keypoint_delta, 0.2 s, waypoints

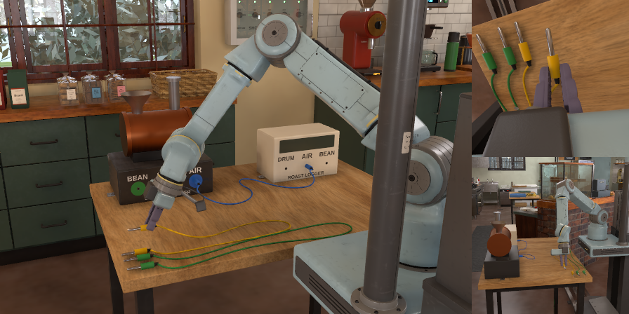R -199 492 1047, -41 90 -15, -34 0 94, 12. Camera 1344, 0 30 95, 100 0 0

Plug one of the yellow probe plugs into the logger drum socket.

R537476530499504523513505501
